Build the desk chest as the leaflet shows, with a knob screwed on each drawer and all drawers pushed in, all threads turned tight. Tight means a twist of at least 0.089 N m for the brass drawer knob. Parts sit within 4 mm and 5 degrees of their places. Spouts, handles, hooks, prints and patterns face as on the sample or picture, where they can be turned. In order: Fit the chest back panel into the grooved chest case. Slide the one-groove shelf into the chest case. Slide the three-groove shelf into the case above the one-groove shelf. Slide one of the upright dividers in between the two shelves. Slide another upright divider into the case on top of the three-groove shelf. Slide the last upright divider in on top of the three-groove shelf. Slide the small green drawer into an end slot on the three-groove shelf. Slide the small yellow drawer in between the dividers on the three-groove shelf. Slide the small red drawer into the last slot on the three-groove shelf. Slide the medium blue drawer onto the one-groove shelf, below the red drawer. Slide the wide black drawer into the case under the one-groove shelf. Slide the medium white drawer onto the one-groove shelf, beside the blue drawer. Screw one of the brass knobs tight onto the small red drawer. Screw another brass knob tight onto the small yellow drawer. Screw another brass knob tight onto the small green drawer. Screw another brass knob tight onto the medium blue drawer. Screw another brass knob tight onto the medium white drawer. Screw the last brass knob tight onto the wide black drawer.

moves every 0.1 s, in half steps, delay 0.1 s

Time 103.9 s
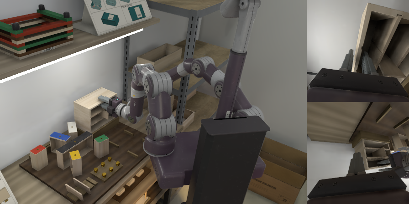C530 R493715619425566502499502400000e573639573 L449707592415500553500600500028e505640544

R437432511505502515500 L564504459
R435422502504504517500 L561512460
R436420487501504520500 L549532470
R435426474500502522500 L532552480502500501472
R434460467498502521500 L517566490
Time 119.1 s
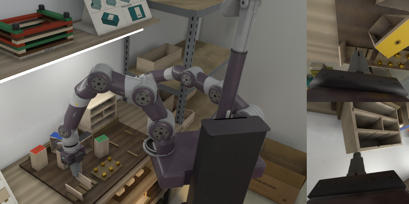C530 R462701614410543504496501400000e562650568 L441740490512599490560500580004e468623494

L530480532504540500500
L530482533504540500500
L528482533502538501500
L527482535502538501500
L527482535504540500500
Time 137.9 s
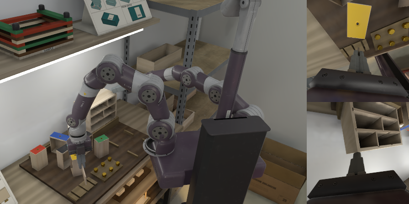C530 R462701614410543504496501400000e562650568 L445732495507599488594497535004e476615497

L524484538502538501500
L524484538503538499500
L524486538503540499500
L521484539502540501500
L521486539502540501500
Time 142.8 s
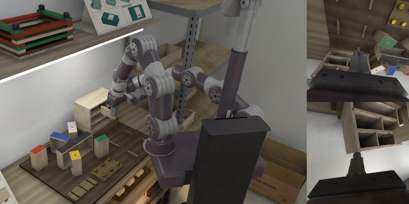C530 R462701614410543504496501400000e561651568 L469713571486598510445501416004e503604527

L488496508
L489496506
L489498506
L491498505
hold
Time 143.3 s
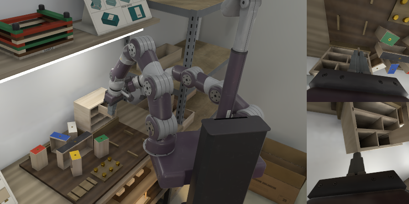C530 R462701614410543504496501400000e561651568 L465713573486598511446501416004e501605528

L500498500
hold
hold
R503510497 L488498508
R503508497499500497500 L474498517
R503510497 L459498527
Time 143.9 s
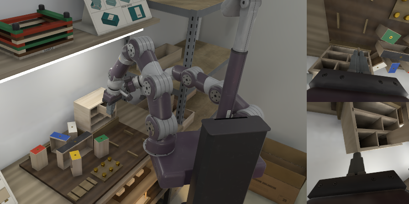C530 R462701614410543504496501400000e561650568 L463713575486598511446501416004e500605528

R503512497500500496500 L454498529
R506514496 L457498528
L468498522499500502510
L482498512
R503514497
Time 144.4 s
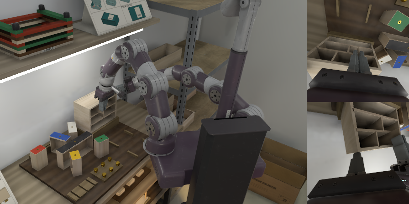C530 R462701614410543504496501400000e562650568 L453713581486598510446501416014e494610533

hold
L503498497
L511498494
L520500487
L534500479
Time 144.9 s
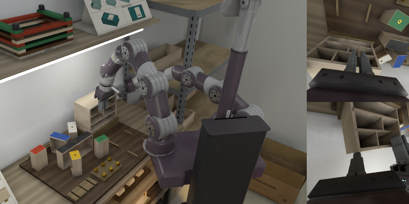C530 R462701614410543504496501400000e561650568 L454713581485598510446500416014e494610533

L543498474
L538498476
L527500481
L509500484
L495498485
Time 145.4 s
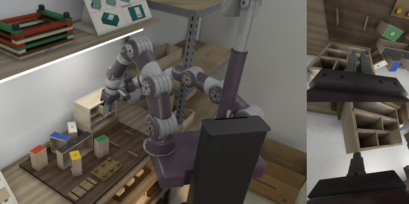C530 R462701614410543504496501400000e561650568 L462713576485598510446501416014e499607530

L483498493
L478498502
L477498510
L477498514
L476498516
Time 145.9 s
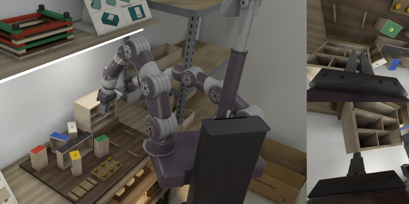C530 R462701614410543504496501400000e561650568 L456713576485598510446501416014e497607530

L474498516
L477498514
L480498511
L491498507
L497498503
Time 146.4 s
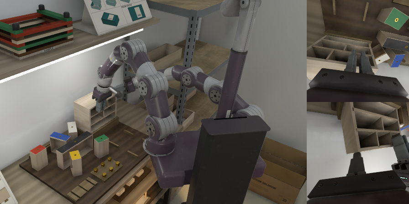C530 R462701614410543504496501400000e561650568 L450713579485598510446500416014e493610532

L499498502502500501500
hold
hold
L514498493
R503512497 L526500483502498501539
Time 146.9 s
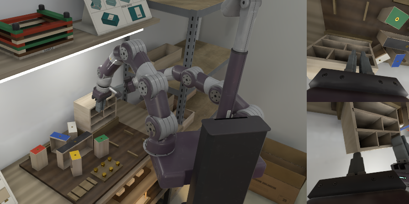C530 R462701614410543504496501400000e561650568 L450713579486598510446501416014e493611532

R504502495 L529504475501488498500
R506492496 L523506475501478496500
R509476495 L515508474502470494500
R514464491 L509508473501464492500
R532468478500500500500 L504506474501462492500
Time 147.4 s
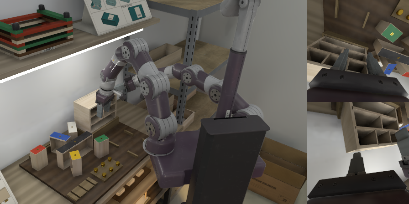C530 R463698614410544504496501400000e562648567 L455715574487599509461504408053e495608529

R550476466 L505508472500462494500
R571486464499498502500 L505508472500464494500
R587498466497496501500 L505508472500464494500
R600510471497492503500 L503510471500464494500
R605516473498492506500 L504510469500462496500
